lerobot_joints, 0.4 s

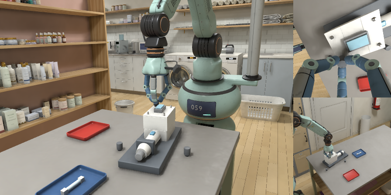R joints 8 18 111 2 42 36, 432 -59 933, 0 0 -100, 71 -70 0, 13, tips 0 -14 145, 12 7 145, -13 7 145. Torso joints 256. Base. Camera 1120 284 1145, -85 -47 -26, -48 88 -3
{"j1.pos": 7.6, "j2.pos": 18.5, "j3.pos": 110.6, "j4.pos": 1.8, "j5.pos": 42.1, "j6.pos": 35.7, "grip.pos": 9, "thumb_x.pos": 0.0, "thumb_y.pos": -14.2, "thumb_z.pos": 145.2, "index_x.pos": 12.4, "index_y.pos": 6.8, "index_z.pos": 144.9, "middle_x.pos": -12.9, "middle_y.pos": 7.2, "middle_z.pos": 145.3, "t1.pos": 256.0, "forward.pos": 0.0, "left.pos": 0.0, "turn_left.pos": 0.0}

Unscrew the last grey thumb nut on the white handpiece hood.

{"j1.pos": 7.5, "j2.pos": 18.4, "j3.pos": 110.3, "j4.pos": 1.3, "j5.pos": 42.4, "j6.pos": -18.8, "grip.pos": 10, "thumb_x.pos": 0.0, "thumb_y.pos": 8.9, "thumb_z.pos": 131.1, "index_x.pos": -16.3, "index_y.pos": -9.0, "index_z.pos": 122.1, "middle_x.pos": 16.2, "middle_y.pos": -9.6, "middle_z.pos": 122.3, "t1.pos": 256.1, "forward.pos": 0.0, "left.pos": -0.2, "turn_left.pos": 0.0}
